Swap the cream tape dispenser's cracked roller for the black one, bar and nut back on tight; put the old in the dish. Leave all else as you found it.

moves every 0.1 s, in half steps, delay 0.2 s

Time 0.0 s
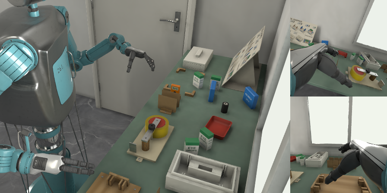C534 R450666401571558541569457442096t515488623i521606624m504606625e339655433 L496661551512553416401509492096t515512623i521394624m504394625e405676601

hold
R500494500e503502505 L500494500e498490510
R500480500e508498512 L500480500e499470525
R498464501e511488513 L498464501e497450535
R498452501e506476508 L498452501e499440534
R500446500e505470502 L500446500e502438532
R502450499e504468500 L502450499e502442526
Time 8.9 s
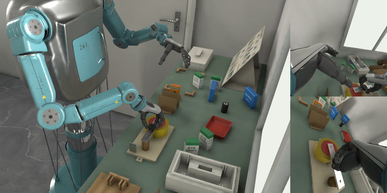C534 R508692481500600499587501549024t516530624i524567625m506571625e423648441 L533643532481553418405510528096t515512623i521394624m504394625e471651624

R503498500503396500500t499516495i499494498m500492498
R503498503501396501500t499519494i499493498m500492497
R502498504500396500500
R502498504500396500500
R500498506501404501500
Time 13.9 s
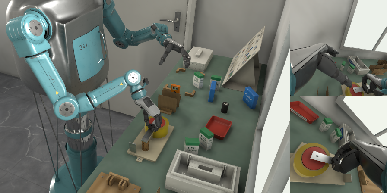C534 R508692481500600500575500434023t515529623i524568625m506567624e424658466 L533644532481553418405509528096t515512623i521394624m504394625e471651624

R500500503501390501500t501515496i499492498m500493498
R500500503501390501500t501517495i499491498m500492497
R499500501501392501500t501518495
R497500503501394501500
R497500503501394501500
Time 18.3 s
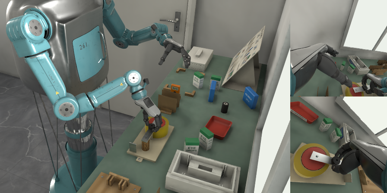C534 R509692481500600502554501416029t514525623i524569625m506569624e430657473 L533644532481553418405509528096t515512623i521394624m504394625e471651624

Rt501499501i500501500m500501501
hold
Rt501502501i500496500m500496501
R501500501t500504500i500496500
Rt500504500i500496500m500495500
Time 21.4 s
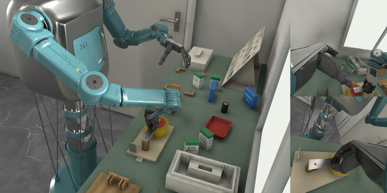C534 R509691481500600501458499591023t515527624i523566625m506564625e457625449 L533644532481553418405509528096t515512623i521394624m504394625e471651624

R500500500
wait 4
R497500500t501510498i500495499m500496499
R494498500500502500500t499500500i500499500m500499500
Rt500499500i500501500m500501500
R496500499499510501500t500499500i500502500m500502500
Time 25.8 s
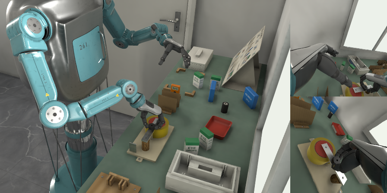C534 R509691480499600499597501523023t515528624i523567625m506566624e425642434 L533644532481553418405509528096t515512623i521394624m504394625e471652624

R499500501501402501500
R499500501501402501500
R499500501501398501500
R499500501501392501500
R499500501501386501500
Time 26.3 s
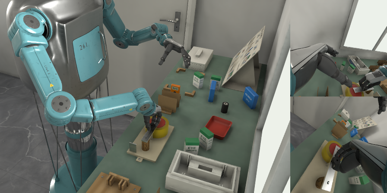C534 R509691480500600499541501591023t515528624i523567625m506566624e439631433 L533644532481553418405509528096t515512623i521394624m504394625e471651624

R497500503500386500500e596458582
R497500503500424500500
R497500503499470501500
hold
hold
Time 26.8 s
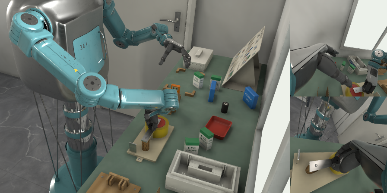C534 R509691481500600500461499592023t515528624i523566625m506565624e456624447 L534644532481553418405509528096t515512623i521394624m504394625e471651624

R500500500500500500500
hold
hold
hold
R500500500500500500500
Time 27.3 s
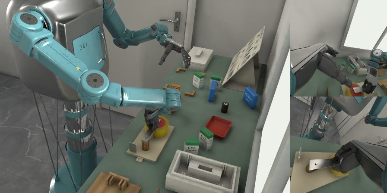C534 R509691481499600501458499591023t515528624i523566625m506565624e457624448 L533644532481553418405509528096t515512623i521394624m504394625e471651624

hold
hold
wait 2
R497500500t500510497i500495499m500496499
R496500502499502499500t500499500i500499500m500499500
Ri500501500m500501500
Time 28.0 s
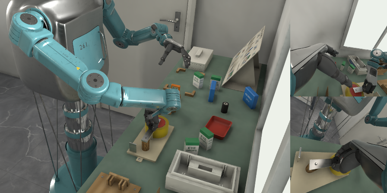C534 R509691481499600500458499591023t515528624i523566625m506565624e457624448 L533644532481553418405509528096t515512623i521394624m504394625e471651624

R497500500499508499500t500499500i500502500m500502500
R500502500500548500500t500499500i500503500m500503500
R500502500500592500500
R499500499500612500500t501500500i499500500
R499498499501612499500e415516430
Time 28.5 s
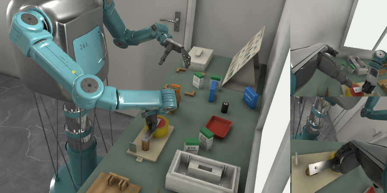C534 R509692481499600499491501600029t514524624i524569625m506568625e449628440 L533644532481553418405509528096t515512623i521394624m504394625e471651624

R499498501501606499500t501499500i500501500m500501500e424516450
R499498501501598499500i501501500
R501498501501594499500
R501500501501594499500e455542510
R501500501500598497500
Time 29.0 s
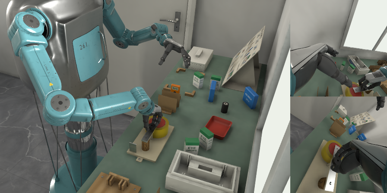C534 R508691481498600499576502565031t516523624i524570625m506570625e431633428 L533644532481553418405509528096t515512623i521394624m504394625e471651624

R501500501500604497500
R501498501500614497500
R500500500499620499500
R500500500497622500500i500501500m500501500e526548608
R500500500497622500500
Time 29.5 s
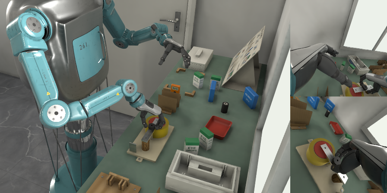C534 R509691481500600501599501483031t516523624i524570625m506570625e425646439 L533644532481553418405509528096t515512623i521394624m504394625e471651624

R500500500497622500500
R497500503499586501500
R496500504499538501500
hold
R500502500
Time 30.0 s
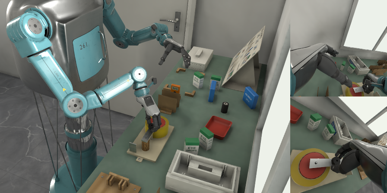C534 R509691481501600501544500410032t516523624i524570625m506571625e434654467 L533644532481553418405509528096t515512623i521394624m504394625e471651624

hold
Rt500501500
Rt500505500i500496500m500496500
hold
hold
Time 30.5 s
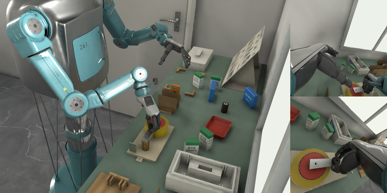C534 R509691481500600500544500410030t516524624i524570625m506570625e434654468 L533644532481553418405509528096t515512623i521394624m504394625e471651624

R500500500500498500500t499499500i500501500m500496500
Rt500501500i499500500m500500501
R500502500500498500500t500509498i499496499m500497499
R500502500500466500500t501516496i499492499m500495498e487498461
R500500500500418500500t501512497i500494499m500496498
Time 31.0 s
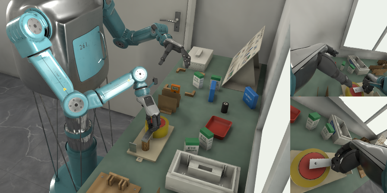C534 R509691481500600500544500410027t515526624i524568625m506567626e434654468 L533644532481553418405509528096t515512623i521394624m504394625e471651624

R500500500501388501500t501513497i499494499m500495498
R500500500501380501500t501515496i499493498m500494498e462468387
R501500501501378501500t501517495i499492498m500493497
R500500503501378501500t501519494i499491497m500492497
R499500501503384500500
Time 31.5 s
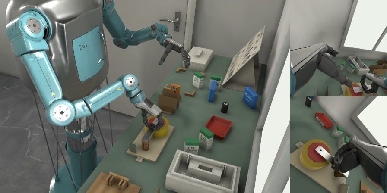C534 R509691481499600499599501483023t516528624i524567625m506566625e426648442 L533643532481553418405510528096t515512623i521394624m504394625e471651624

R499500501503392500500
R499500501503400500500
R500500503503404500500
R500500503501406501500e555458502
R500500503501402501500
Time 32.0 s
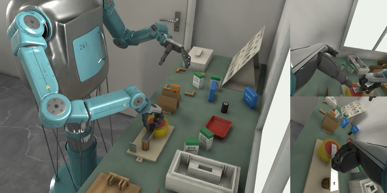C534 R509691480500600499569501573022t515529624i524566625m506566624e432632428 L533644532481553418405509528096t515512623i521394624m504394625e471651624

R500500503501394501500
R499500504501388501500
R499500504500382503500
R497498503500406503500
R497498503500452500500
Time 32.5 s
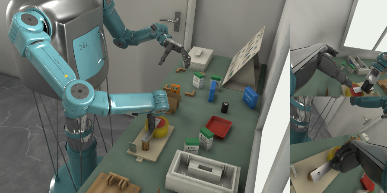C534 R509691480500600500478500598022t516529624i524566625m506566624e452625442 L533644532481553418405509528096t515512623i521394624m504394625e471651624

R497498503500486500500
hold
hold
R500500500500500500500
hold
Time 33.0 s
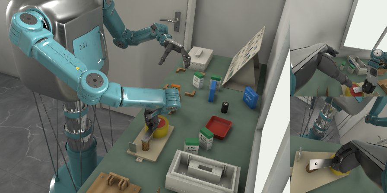C534 R509691480500600500458500591023t516528624i524566625m506566624e457624448 L533644532481553418405509528096t515512623i521394624m504394625e471651624

hold
hold
R497500503t501511497i499495499m500495498
R496498504499500501500t500502500i500499500m500499500
Rt500499500i500501500m500501500
R497500503499510501500t500499500i500502500m500502500
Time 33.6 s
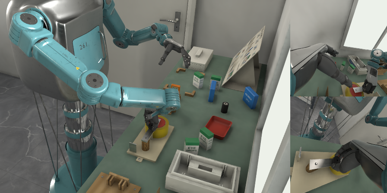C534 R509691481500600500458500591024t516527624i524566625m506566624e457624448 L533644532481553418405509528096t515512623i521394624m504394625e471651624

R499502501500550500500t500499500i500503500m500503500
R499502499499592499500i500502500
R497500497500610500500t501501499i500501500e411524416
R499498499501612499500i500499500
R499500501501604499500t500499500i500500501
